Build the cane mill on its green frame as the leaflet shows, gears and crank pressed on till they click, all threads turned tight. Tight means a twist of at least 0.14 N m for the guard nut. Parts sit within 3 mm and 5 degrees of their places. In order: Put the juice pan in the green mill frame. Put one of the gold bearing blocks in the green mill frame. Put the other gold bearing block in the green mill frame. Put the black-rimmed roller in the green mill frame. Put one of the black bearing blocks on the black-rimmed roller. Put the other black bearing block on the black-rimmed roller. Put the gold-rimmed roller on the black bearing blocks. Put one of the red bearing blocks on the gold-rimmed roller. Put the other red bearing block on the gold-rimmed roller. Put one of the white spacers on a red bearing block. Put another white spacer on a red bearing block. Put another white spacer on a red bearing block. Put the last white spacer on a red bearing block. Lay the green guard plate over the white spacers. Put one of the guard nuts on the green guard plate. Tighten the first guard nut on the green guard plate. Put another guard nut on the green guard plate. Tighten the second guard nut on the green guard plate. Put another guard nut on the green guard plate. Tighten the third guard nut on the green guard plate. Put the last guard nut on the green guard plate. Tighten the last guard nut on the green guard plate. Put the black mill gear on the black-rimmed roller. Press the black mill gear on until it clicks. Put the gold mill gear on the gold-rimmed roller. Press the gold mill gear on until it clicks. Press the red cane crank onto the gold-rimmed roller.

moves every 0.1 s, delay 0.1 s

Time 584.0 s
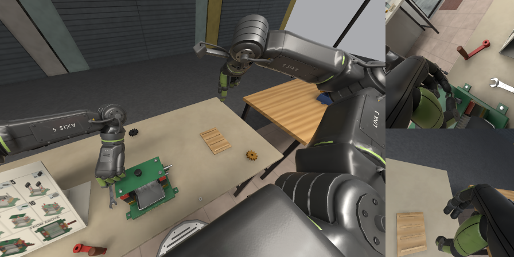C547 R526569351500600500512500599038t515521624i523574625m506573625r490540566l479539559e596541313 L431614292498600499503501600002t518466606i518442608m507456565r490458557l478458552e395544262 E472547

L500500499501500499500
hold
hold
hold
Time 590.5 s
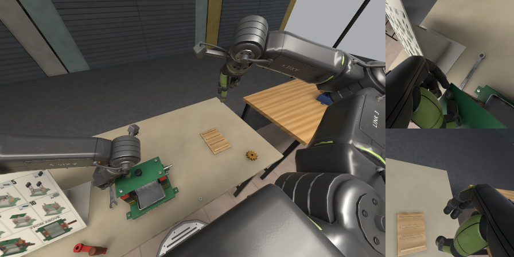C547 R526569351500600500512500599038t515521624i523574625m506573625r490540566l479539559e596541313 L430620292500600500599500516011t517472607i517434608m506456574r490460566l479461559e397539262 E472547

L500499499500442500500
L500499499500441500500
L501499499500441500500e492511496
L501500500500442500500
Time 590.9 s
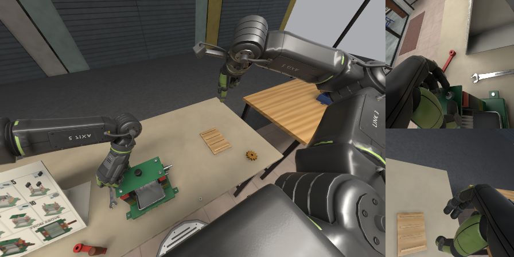C547 R526569351500600500512500599038t515521624i523574625m506573625r490540566l479539559e596541314 L430619292500600500549500587011t517472607i517434608m506456574r490460566l479461559e399543265 E472547

L500499500500442500500
L500499500501442499500
L499499500501442500500
L498499499500441500500
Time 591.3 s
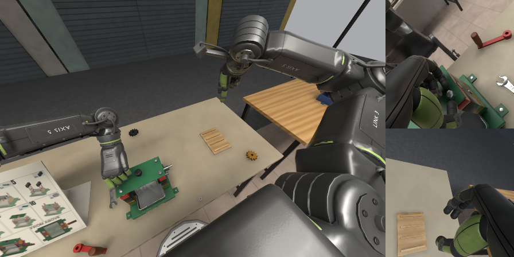C547 R526569351500600500512500599038t515521624i523574625m506573625r490540566l479539559e596541313 L431619293500600500463500593011t517472607i517434608m506456574r490460566l479461559e391546258 E472547

L499499499500441500500t500499500i500501500
L499499499501442500500t501495500i501505500
L499500499501442500500
L499499499501457499500t500496500i500505500
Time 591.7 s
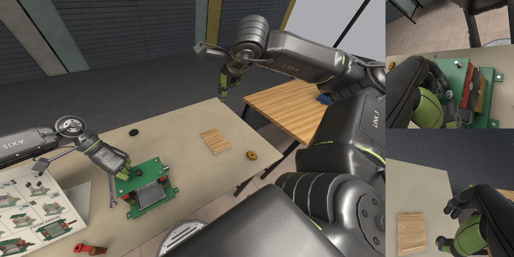C547 R527569351500600500512500599038t515521624i523574625m506573625r490540566l479539559e597541313 L430619294500600499404500529009t517470607i518436608m506456574r490460566l479461559e379547241 E472547

L500499498501479499500i500505500
L501500499501494500500i501505500
L500500499500498501500t500502500i501505500
L500500499500500501500t500500499i500502499
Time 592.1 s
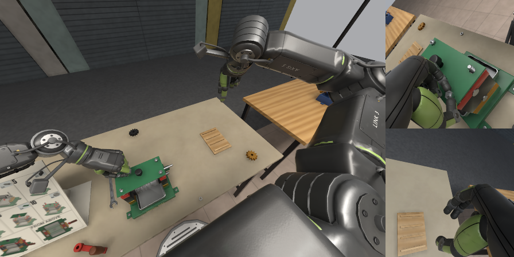C547 R526569351500600500512500599038t515521624i523574625m506573625r490540566l479539559e597541314 L430620294501600500401501488003t517467607i518441608m506456574r490460566l479461559e375545233 E472547

L500500499501503500500t501495497i501504497m500500498r500500498l500500499
L500500498501518500500t501492496i501507495m500500497r500500497l500500497
L500499498500540500500t501492496i501507496m500500497r500500497
L501499498499555500500t501491497i502509496m500500497r500500497l501499498
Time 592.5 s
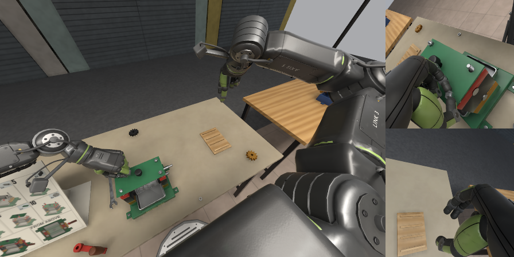C547 R526569351500600500512500599038t515521624i523574625m506573625r490540566l479539559e597541314 L430620294500600501400500499001t518466606i519443607m506456572r490460565l479460558e376546235 E472547

L501499498500558500500i502509496m500500497r500500497l501499498e527505545
L501499497500559500500m500500497r500500497l501499498
L500499497500559500500m500500497r500500497l500500498
L499500497500558500500m500500497r500500497l500500498
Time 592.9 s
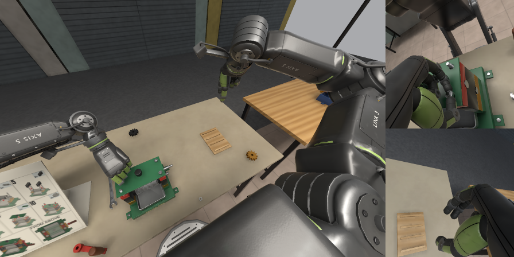C547 R526569351500600500512500599038t515521624i523574625m506573625r490540566l479539559e596541313 L431620293500600500433500575001t518466606i520443608m506456568r490460561l479459555e386548252 E472547

L499500497500559500500e527494526
L499499497500559501500t501492496m500500497r500499498l500499498
L499499498500558501500e521483515
L498500498500558500500e519475510
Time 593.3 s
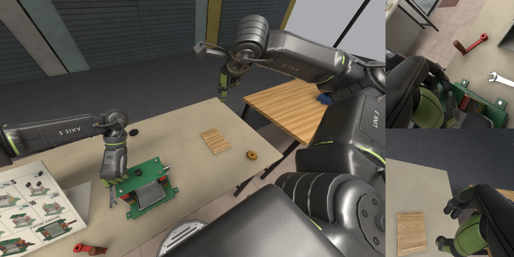C547 R526569351500600500512500599038t515521624i523574625m506573625r490540566l479539559e596541313 L431620292500600500516500599001t518466606i520443608m506456565r490460558l479459553e396546263 E472547

L498500498500559500500m500499499r499499499l500499499
L498499498500559500500
L498499499500558499500
L498500499500558499500r500498499
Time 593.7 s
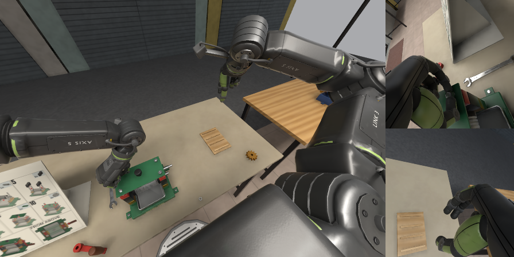C547 R526569351500600500512500599038t515521624i523574625m506573625r490540566l479539559e596541314 L430620292500600500587501550001t518466606i520443608m506455563r490459557l478458551e401537265 E472547

L498500499500558500500
L498499500500558500500
L499500500500558500500
L499500500500558499500
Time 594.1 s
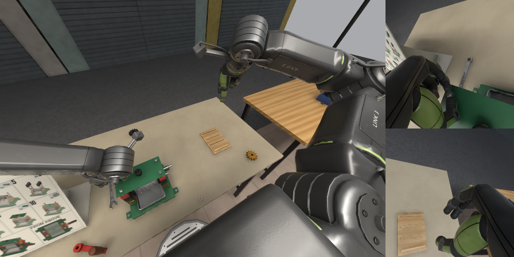C547 R526569351500600500512500599038t515521624i523574625m506573625r490540566l479539559e596541314 L429620293500600500593500464001t518466606i520443608m506455563r490457556l478458551e395532258 E472547

L500499500500558499500e465499452
L500499500501557499500
L501500500501556499500e478494454
L501499499501548500500
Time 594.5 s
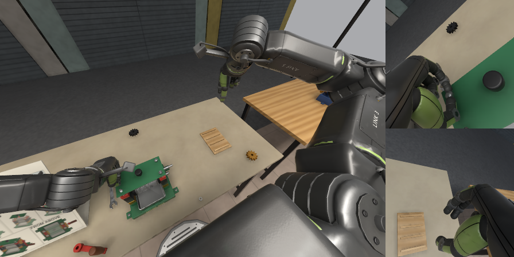C547 R526569351500600500512500599038t515521624i523574625m506573625r490540566l479539559e597541314 L429620293500600500532500405001t518466606i520443608m506455563r490457556l478458551e381530238 E472547

L500499499500533500500
L500500499500522499500
L500500499500519499500
L500500498499519500500e503494500
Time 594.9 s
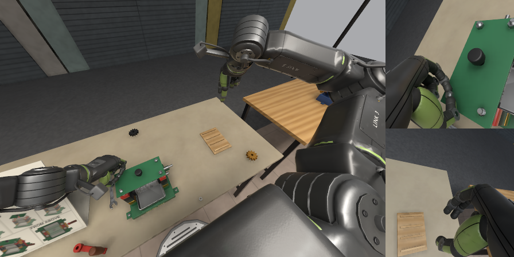C547 R526569351500600500512500599038t515521624i523574625m506573625r490540566l479539559e597541313 L429620294500600500477500403001t518465606i520443608m506455563r490457556l478458551e380524229 E472547

L500500498499519500500e499501499
L500500499500515499500t501496498i500505498e498503499
L499500499501508499500t501500500i500501500
Lt500502500i500498500e500501501
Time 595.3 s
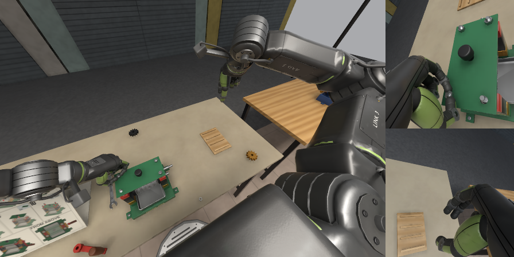C547 R527569351500600500512500599038t515521624i523574625m506573625r490540566l479539559e597541313 L430620294500600500451500413001t517465606i519443608m506455563r490457556l478458551e380523228 E472547

Lt500504501i500496500e500501502
Lt500508501i500492499m500501503r500501502l500501501e500501502
Lt500504500i499492499m500500506r500503503l501502504e500501501
L499499500i498494499m500500506r500501505l500501503
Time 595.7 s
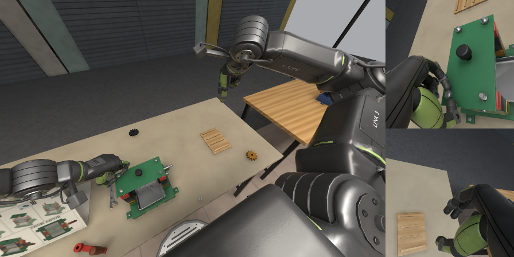C547 R526569351500600500512500599038t515521624i523574625m506573625r490540566l479539559e596541314 L430620294500600501449501414008t518470607i519438608m506456564r490457556l478458551e380523228 E472547

Li499499500m500500506r500501503l501502505
Li499501501m500501505r500500502l500500503
Lm500501504r500500502l500500503
L501499499500498500500i500501500r500500502l500500502
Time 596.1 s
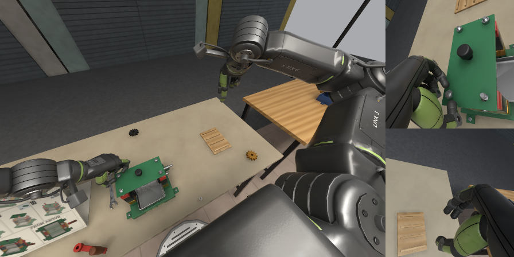C547 R526569351500600500512500599038t515521624i523574625m506573625r490540566l479539559e597541314 L429620294500600501449501414012t518472606i518433608m506456572r490459561l479460556e380523228 E472547

L501500498499486500500i500501500r500500502
L500499498499472500500r500500502
L498498498500465501500r500500502l500500501
L498498498501458501500r500500502e498523513
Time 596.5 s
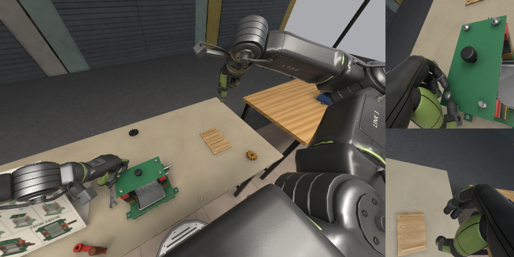C547 R526569351500600500512500599038t515521624i523574625m506573625r490540566l479539559e596541314 L430620293500600499468499405011t518472606i518434608m506457574r490459564l478460558e375533224 E472547

L500498499501450500500l501501501
L501499499501445500500e516510546
L501500498500444501500
L501499499499444501500
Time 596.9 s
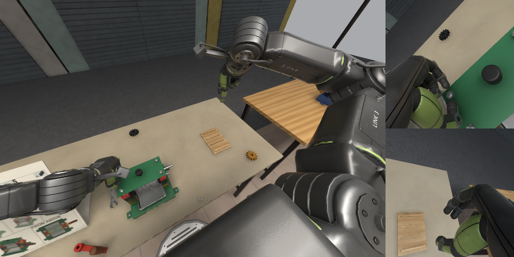C547 R526569351500600500512500599038t515521624i523574625m506573625r490540566l479539559e597541314 L429620293501600500540500408011t518472606i517434608m506457574r490459565l479461560e377541236 E472547

L501499498499443501500e531510548
L501500497499443501500e536495543
L501500496499444501500e539479536
L500499497499442501500e533481527
